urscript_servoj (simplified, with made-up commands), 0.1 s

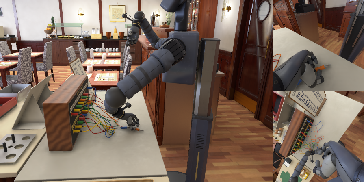R joints 79 56 -38 124 -70 96 -31, 398 -129 520, -2 91 -41, 32 -38 -87, 11, tips 17 29 106, 17 66 108, 6 43 74, -10 41 66, -21 39 59. L joints 50 36 -99 91 109 -54 -54, 270 82 10, -51 8 -86, 17 98 -1, 12, tips 17 -28 106, 17 -66 108, 6 -43 74, -10 -40 66, -21 -39 59. Torso joints 789. Camera -27 1197 635, 25 -92 -31, -96 -26 1
right: servoj([1.3831, 0.9773, -0.6691, 2.1632, -1.2169, 1.6808, -0.5339])
right: rq_move(227)
right: set_thumb([0.017, 0.029, 0.106])
right: set_index([0.017, 0.066, 0.108])
right: set_middle([0.006, 0.043, 0.074])
right: set_ring([-0.010, 0.041, 0.066])
right: set_little([-0.021, 0.039, 0.059])
left: servoj([0.8752, 0.6348, -1.7239, 1.5883, 1.9023, -0.9508, -0.9429])
left: rq_move(224)
left: set_thumb([0.017, -0.028, 0.106])
left: set_index([0.017, -0.066, 0.108])
left: set_middle([0.006, -0.043, 0.074])
left: set_ring([-0.010, -0.040, 0.066])
left: set_little([-0.021, -0.039, 0.059])
set_torso([0.789])

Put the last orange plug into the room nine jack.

right: servoj([1.3814, 0.9784, -0.6690, 2.1649, -1.2177, 1.6794, -0.5343])
right: rq_move(226)
right: set_middle([0.006, 0.044, 0.074])
left: servoj([0.8743, 0.6180, -1.7482, 1.5533, 1.9220, -0.9331, -0.9746])
left: rq_move(223)
left: set_index([0.017, -0.066, 0.107])
left: set_middle([0.006, -0.044, 0.075])
left: set_ring([-0.010, -0.040, 0.067])
